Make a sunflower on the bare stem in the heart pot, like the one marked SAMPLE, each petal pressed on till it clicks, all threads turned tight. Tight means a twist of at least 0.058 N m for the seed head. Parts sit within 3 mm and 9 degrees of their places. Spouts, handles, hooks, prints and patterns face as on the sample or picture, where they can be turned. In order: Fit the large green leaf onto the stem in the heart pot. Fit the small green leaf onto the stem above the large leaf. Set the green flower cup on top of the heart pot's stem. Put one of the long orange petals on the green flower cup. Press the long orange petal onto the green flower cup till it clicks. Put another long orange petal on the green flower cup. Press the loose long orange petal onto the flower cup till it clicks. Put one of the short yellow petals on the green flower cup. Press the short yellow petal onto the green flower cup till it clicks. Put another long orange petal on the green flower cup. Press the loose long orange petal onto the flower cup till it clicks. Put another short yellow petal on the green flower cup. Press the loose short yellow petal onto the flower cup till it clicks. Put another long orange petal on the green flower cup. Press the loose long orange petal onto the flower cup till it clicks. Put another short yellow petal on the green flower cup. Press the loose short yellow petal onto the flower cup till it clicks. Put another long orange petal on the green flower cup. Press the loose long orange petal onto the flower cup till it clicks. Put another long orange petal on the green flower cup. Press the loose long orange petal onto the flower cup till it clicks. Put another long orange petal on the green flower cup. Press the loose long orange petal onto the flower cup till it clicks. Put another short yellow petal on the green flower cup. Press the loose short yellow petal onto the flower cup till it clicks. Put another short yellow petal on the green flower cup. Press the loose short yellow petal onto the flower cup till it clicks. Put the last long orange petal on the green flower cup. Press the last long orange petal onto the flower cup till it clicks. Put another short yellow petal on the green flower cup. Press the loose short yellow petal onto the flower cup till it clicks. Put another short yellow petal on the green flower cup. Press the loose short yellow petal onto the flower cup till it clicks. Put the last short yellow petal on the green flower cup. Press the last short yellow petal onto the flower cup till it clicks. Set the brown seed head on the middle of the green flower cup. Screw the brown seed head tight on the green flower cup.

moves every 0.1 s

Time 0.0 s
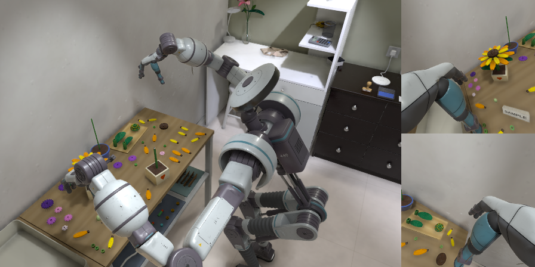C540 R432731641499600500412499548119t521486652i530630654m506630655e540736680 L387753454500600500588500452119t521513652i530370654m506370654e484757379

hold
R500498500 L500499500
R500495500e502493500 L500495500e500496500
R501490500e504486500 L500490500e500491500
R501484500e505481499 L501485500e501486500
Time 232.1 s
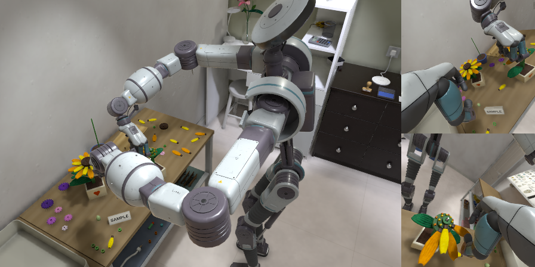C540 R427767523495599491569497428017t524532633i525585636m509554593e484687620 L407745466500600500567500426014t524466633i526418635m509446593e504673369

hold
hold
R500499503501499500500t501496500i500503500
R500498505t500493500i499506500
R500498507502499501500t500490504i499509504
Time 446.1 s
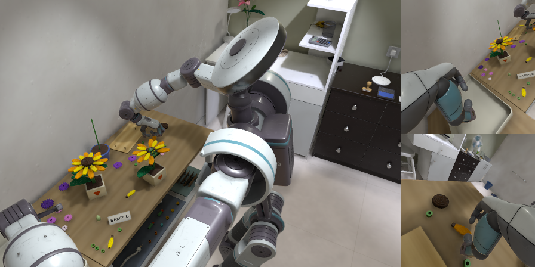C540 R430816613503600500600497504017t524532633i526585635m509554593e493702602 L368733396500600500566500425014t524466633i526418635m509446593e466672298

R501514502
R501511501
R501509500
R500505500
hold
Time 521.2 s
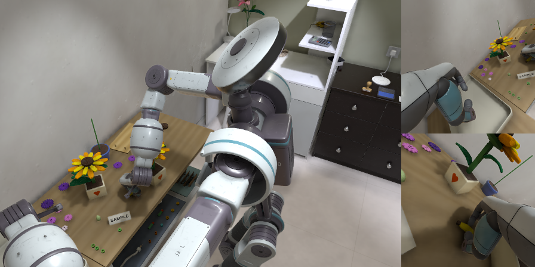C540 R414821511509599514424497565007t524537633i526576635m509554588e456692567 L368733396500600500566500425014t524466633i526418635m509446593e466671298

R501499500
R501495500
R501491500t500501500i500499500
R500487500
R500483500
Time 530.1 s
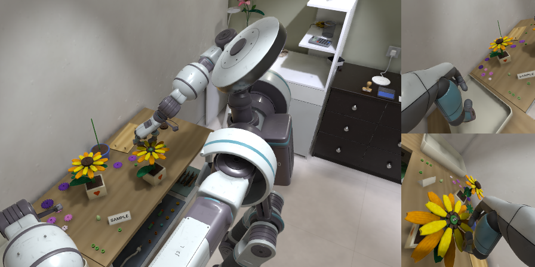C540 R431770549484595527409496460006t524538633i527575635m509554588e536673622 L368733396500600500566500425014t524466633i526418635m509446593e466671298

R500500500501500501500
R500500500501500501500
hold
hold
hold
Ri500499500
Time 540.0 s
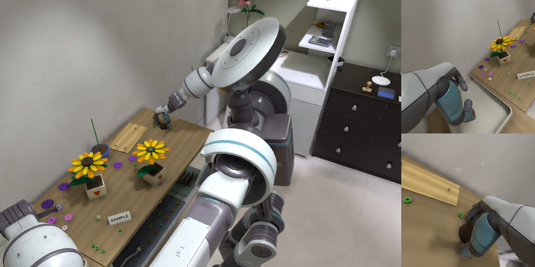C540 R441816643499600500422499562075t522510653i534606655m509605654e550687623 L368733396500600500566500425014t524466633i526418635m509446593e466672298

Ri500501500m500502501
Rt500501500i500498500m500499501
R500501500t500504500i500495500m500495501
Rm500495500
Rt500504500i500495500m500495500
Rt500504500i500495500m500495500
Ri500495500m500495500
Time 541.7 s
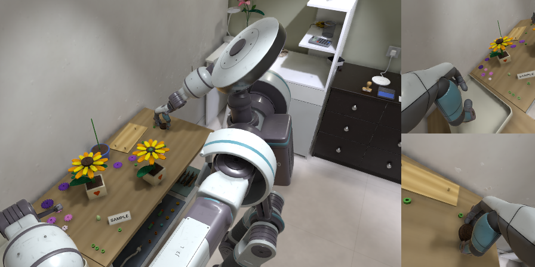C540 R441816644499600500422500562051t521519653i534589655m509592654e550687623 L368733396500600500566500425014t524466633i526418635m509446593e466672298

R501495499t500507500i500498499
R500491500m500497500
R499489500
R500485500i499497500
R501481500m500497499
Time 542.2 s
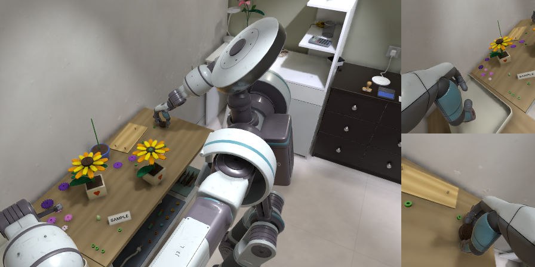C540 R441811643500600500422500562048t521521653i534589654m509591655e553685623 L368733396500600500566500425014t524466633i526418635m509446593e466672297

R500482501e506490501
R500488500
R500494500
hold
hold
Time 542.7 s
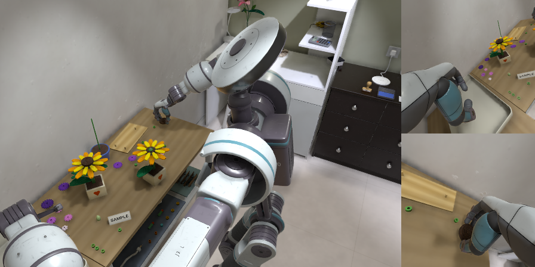C540 R442805643500600500422500562048t521521653i533589655m509590654e555682624 L368733396500600500566500425014t524466633i526418635m509446593e466672298

R500500500
R500499500t501506499
R500495500500501500500t501510499i500496499m500495499
R500490499500502500500t501511499i500495499
R500482494500505500500t501511499i500494499m500494499
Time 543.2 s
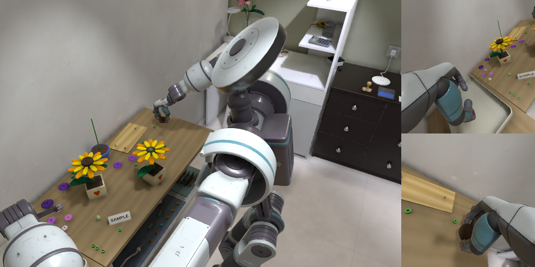C540 R442802643500600500423500564046t521523653i534588655m509590654e556682624 L368733396500600500566500425014t524466633i526418635m509446593e466672297

R499475486500508500500
R499468476500512499500i499494499
R499466467500515499500
R499466460500516499500
R499468457500517499500e490494500
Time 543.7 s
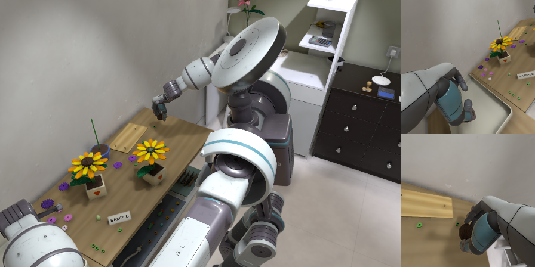C540 R441786627500600500442500581045t521523653i533588654m509589654e560679624 L368733396500600500566500425014t524466633i526418635m509446593e466672298

R498469455500517499500e484493500
R497470454500517499500e479494500
R499472453500517499500e475495500
R498472452501517499500
R498473452500517499500
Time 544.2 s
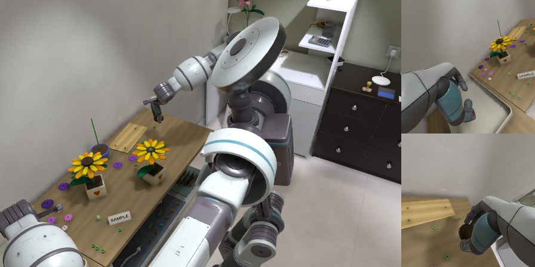C540 R440770603499600500470499595045t521523653i533588654m509589654e549676624 L368733396500600500566500425014t524466633i526418635m509446593e466672298

R498474452500517499500
R498475452500517498500
R498476451500517498500
R498477450500518498500e449494489
R498478449500518498500e447492487
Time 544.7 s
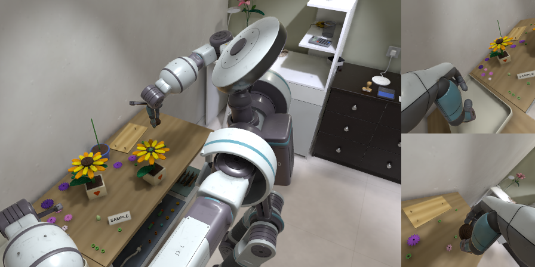C540 R440757578499600500502500600045t521523653i533588654m509589654e528674621 L368733396500600500566500425014t524466633i526418635m509446593e466671298

R497479448500517499500e444482483
R498481448500517499500e441470478
R497480448500517499500e440459472
R498483448500517498500e442456467
R498487450500516498500e446455463
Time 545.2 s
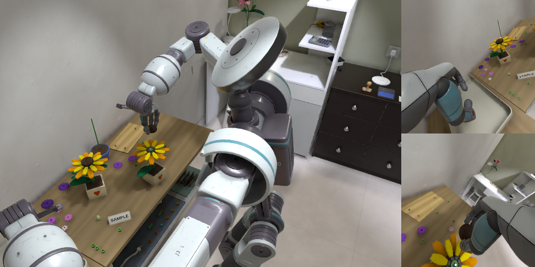C540 R439747551499600501532500595045t521523653i533588654m509589654e499659608 L368733396500600500566500425014t524466633i526418635m509446593e466671298

R498492454500515498500e451458461
R499502465499513498500e463477470
R499510476499510499500e475497481
R500513488499506499500
R500511496
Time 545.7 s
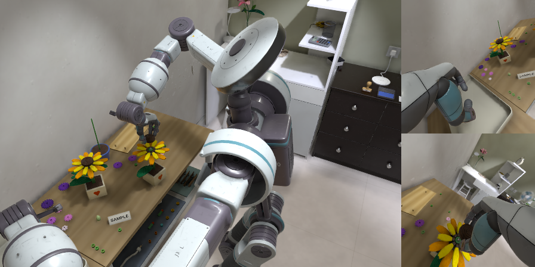C540 R438749537500600501548499588045t521523653i533588654m509589654e482649595 L368733396500600500566500425014t524466633i526418635m509446593e466672297

R500507500
R500503500
hold
hold
hold
hold
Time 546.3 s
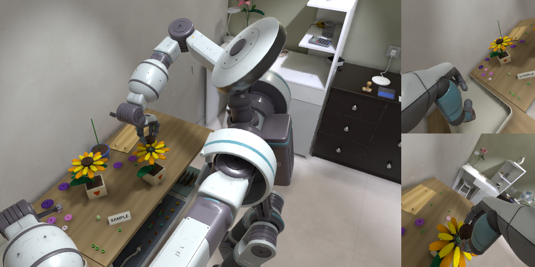C540 R438751537500600500548499588045t521523653i533588654m509589654e481651595 L368733396500600500566500425014t524466633i526418635m509446593e466672297

R499505499
R497510497500500501500
R497514497
R497514498
R498513499
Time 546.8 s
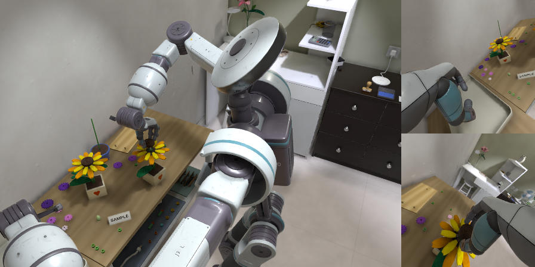C540 R437756536500600500548500588045t521523653i533588654m509589654e479654594 L368733396500600500566500425014t524466633i526418635m509446593e466672298

R499511499
R500508500
R500505500
hold
hold
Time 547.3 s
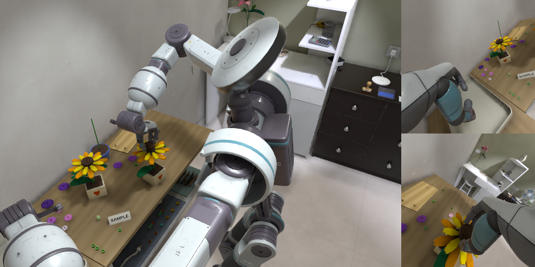C540 R437760536500600500548500588045t521523653i533588654m509589654e478656594 L368733396500600500566500425014t524466633i526418635m509446593e466672298

hold
R500502500
R501505500
R502505501
R502504501
R502502501
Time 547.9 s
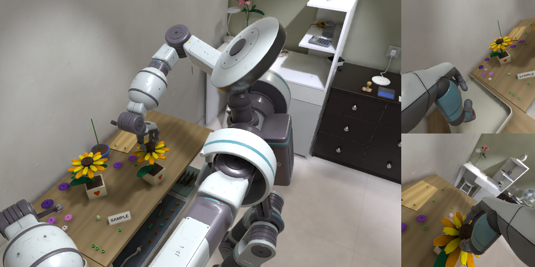C540 R437762536500600500548500588045t521523653i533588654m509589654e478657594 L368733396500600500566500425014t524466633i526418635m509446593e466672298

R502502501
R501502501
R501502501
R501502501
hold
R501503501
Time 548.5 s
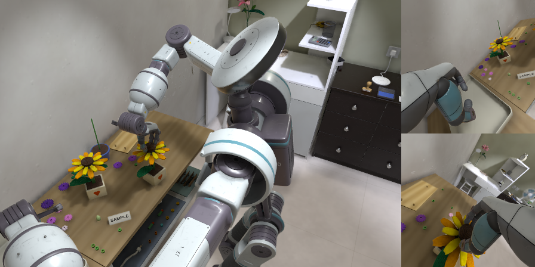C540 R438762536499600500548500588045t522523653i533587654m509589654e478658594 L368733396500600500566500425014t524466633i526418635m509446593e466672297

R502503500
hold
R502503499
hold
R501504500
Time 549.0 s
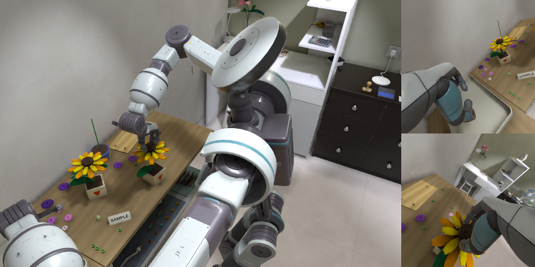C540 R438762536499600501548500588045t522523653i533587654m509588654e478658594 L368733396500600500566500425014t524466633i526418635m509446593e466672298

R500504501
R500504502t499511499m499495499
hold
R500504501
R500504500
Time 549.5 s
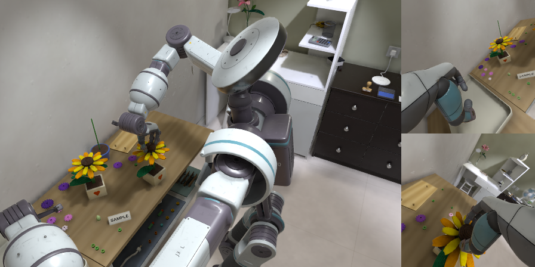C540 R438762536499600500548500588044t521522653i533587654m509588654e478658594 L368733396500600500566500425014t524466633i526418635m509446593e466672298

hold
hold
R500505500
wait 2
R500501500
R500498500e499495498
R501498501
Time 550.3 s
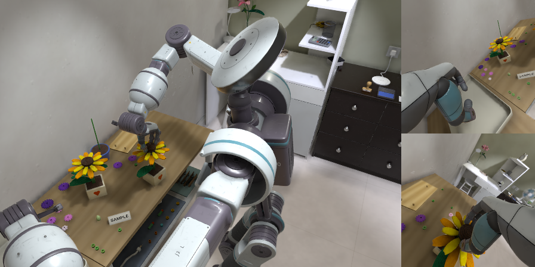C540 R438762536500600500548500588044t521523654i533587654m509588654e478657594 L368733396500600500566500425014t524466633i526418635m509446593e466672298

hold
hold
R500501500
R500502500
R500503500
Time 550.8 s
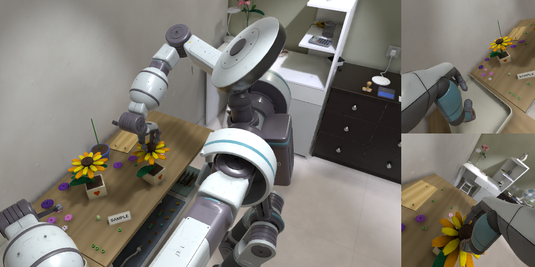C540 R439762536500600500548500588044t521523654i533587654m509588654e478657594 L368733396500600500566500425014t524466633i526418635m509446593e466672297

R499502501
hold
R500500500
R500500499
R500501498
R501501499
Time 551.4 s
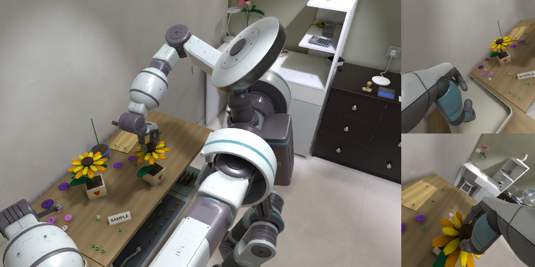C540 R438763536500600501548500588044t521523654i533587654m509588654e478657594 L368733396500600500566500425014t524466633i526418635m509446593e466672298

hold
R502500500
R502500501
hold
R500501501
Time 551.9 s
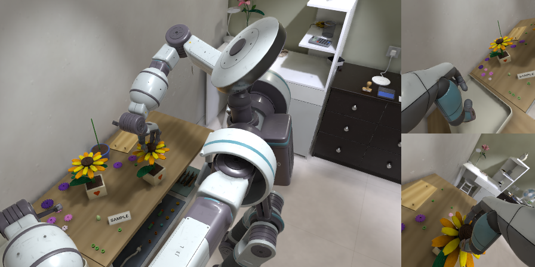C540 R439763536499600500548500588045t521523654i533587654m509588654e478657594 L368733396500600500566500425014t524466633i526418635m509446593e466672297

R499501501
hold
R499500500
hold
R501501500
hold
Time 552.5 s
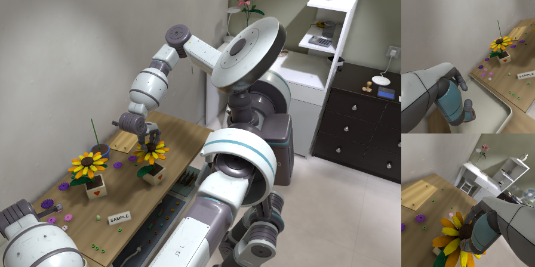C540 R438763537500600500548500588045t521523654i533587654m509588654e478657594 L368733396500600500566500425014t524466633i526418635m509446593e466672298

hold
R500500500
hold
hold
R500502500
R500503500
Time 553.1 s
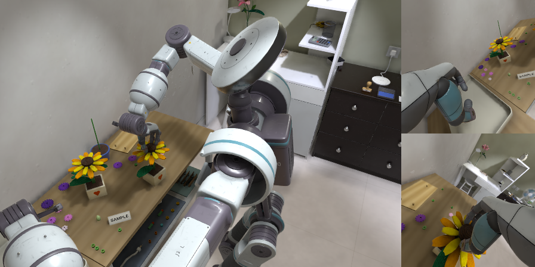C540 R438764537500600500548500588045t521523654i533587654m509588654e478658594 L368733396500600500566500425014t524466633i526418635m509446593e466672298

hold
hold
hold
R501500500501500499500
hold
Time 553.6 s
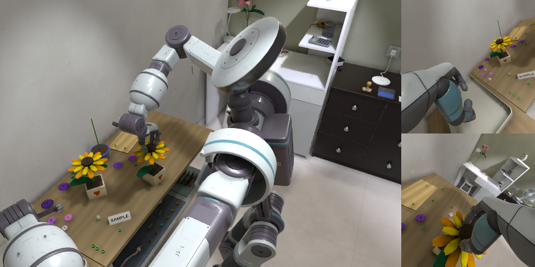C540 R438764537500600501548500588045t521523654i533587654m509588655e478658594 L368733396500600500566500425014t524466633i526418635m509446593e466672298

hold
R501501500
R501502500
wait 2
Rt500505499i500498500m500497499
Rt500499500i500499500m500499500
Ri500501500m500501500
hold
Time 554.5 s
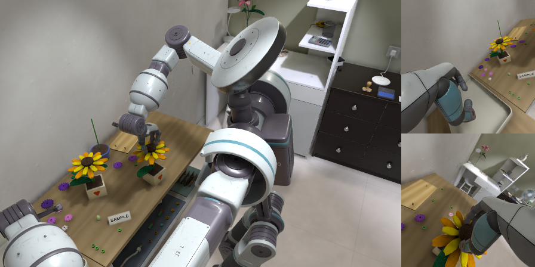C540 R439764537500600501548499588048t521521654i534588655m509589655e478658594 L368733396500600500566500425014t524466633i526418635m509446593e466672298

Rt499500500i500502500m500501500
Rt500499500m500502500
Rt500496500i500506500m500506500
Rt500493500i500510500m500510500
Rt500492500i500510500m500509500
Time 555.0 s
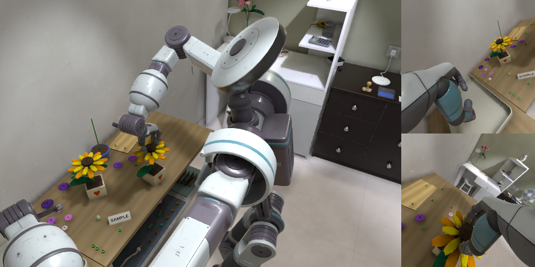C540 R439764537500600501548499588061t521515654i534597655m509598655e477658594 L368733396500600500566500425014t524466633i526418635m509446593e466672298

Rt500497500
Rt500501500
hold
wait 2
R500500500500496500500
R500500500500490500500
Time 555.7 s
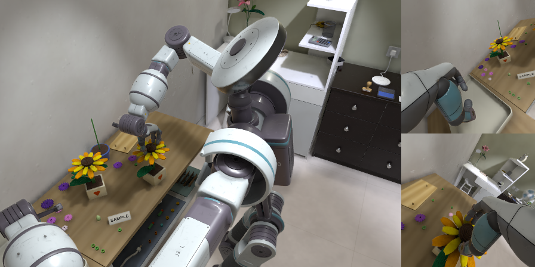C540 R439764537500600501546499589065t521515654i534601655m509601655e477658593 L368733396500600500566500425014t524466633i526418635m509446593e466672298

R500500500500483500500
R500500499499475500500
R500500499499470500500e506488503
R500500499500469500500
R500499499500472501500
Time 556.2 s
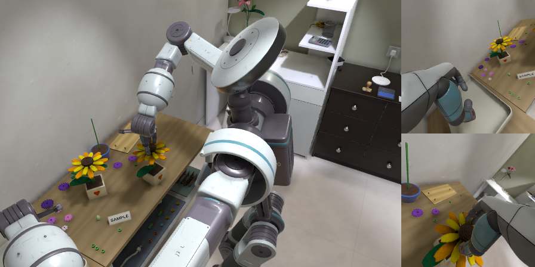C540 R438764536501600501503499600065t521515654i534601655m509601655e480654595 L368733396500600500566500425014t524466633i526418635m509446593e466672298

R500499500500478501500
R500500500500487500500
R500501500500495500500
hold
hold
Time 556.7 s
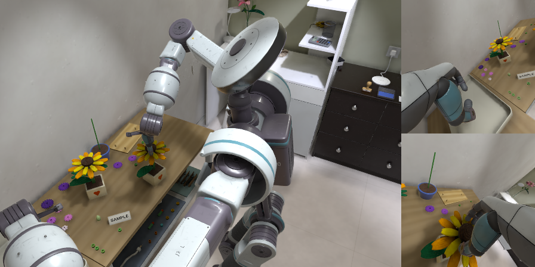C540 R438764536500600501481499598065t521515654i534601655m509601655e482652596 L368733396500600500566500425014t524466633i526418635m509446593e466672297

hold
Rt500504500i500497500m500496500
Rt500505500i500495500m500495500
Ri500495500m500495500
R500500500t500504500i500495500m500495500
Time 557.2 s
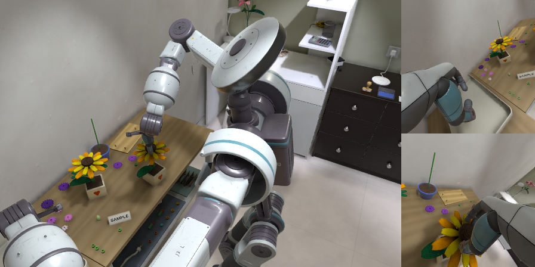C540 R438764536500600501481499598057t521519654i534596655m509596655e482652597 L368733396500600500566500425014t524466633i526418635m509446593e466672297

Rt500504500i500495500m500495500
Rt500499500i500495500m500495500
Ri500494500m500495500
Ri500494500m500498500
Ri500494500m500500499
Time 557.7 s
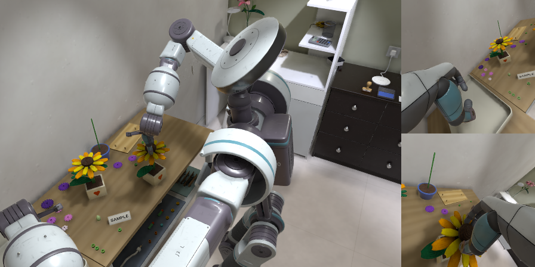C540 R438764536500600501481499598051t521518654i534588655m509591655e482652597 L368733396500600500566500425014t524466633i526418635m509446593e466672298

Rt500503499i500499499m500498499
Rt501506499i499499499m500497499
hold
R500500500500504500500t500505500i499497500m500497500
R500500500500511500500t500504500
R500500500500522500500i500497500
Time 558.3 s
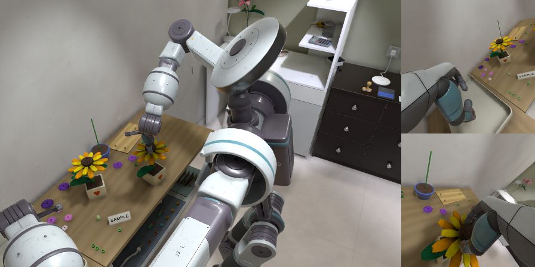C540 R438764536500600501488499599048t521520653i533588655m509590655e482653596 L368733396500600500566500425014t524466633i526418635m509446593e466672297

R500500500500532500500e490510493
R500500501500540500500
R500500501500546500500e493514496
R501501500500549500500
R501500500500551500500
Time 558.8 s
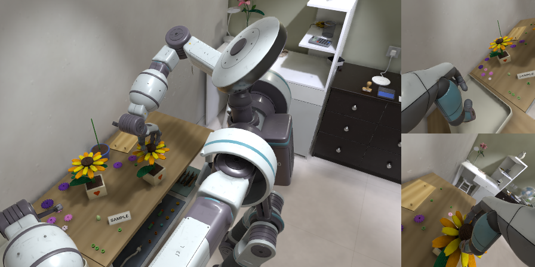C540 R439764537499600501558500581048t521521653i534588655m509590655e478660594 L368733396500600500566500425014t524466633i526418635m509446593e466671298

R500500501500551500500e506514507
R500500500500551500500
R500500500500551500500
R500500500499551500500e522509518
R501500500499552500500
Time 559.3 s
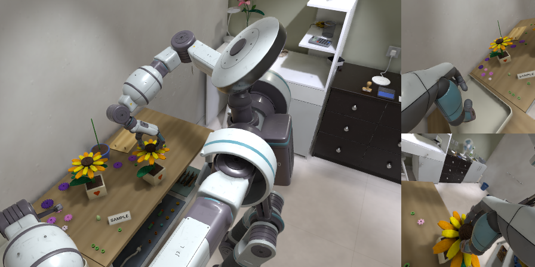C540 R439764536500600502600500501048t521521653i534588655m509590655e485666600 L368733396500600500566500425014t524466633i526418635m509446593e466672297

R500500500500552501500
R500500500500551501500e538506524
R500500500499551501500
R500500500499551501500
R500500500499552501500e550500523
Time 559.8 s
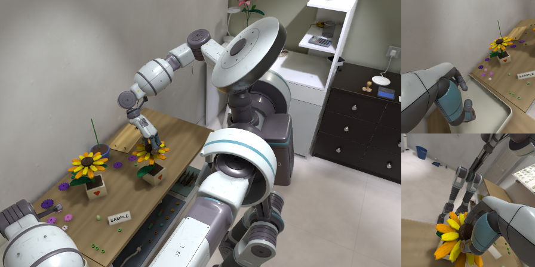C540 R440764536501600502560501420048t521521653i534588655m509590655e504670612 L368733396500600500566500425014t524466633i526418635m509446593e466672297

R500500500499552502500
R500500500500551502500
R501501500500549502500
R500500500499544502500e539491511
R500500500499536502500
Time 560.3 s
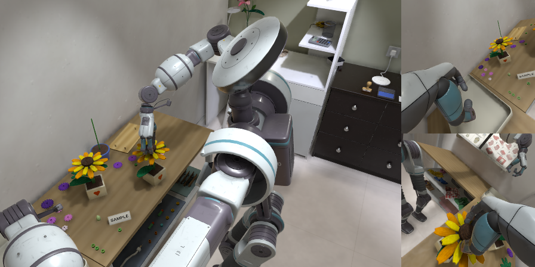C540 R439764535501600502475502403048t521521653i534588655m509590655e527666620 L368733396500600500566500425014t524466633i526418635m509446593e466671298

R500500500500528501500
R501500500500518501500
R501500500m500496499
hold
hold
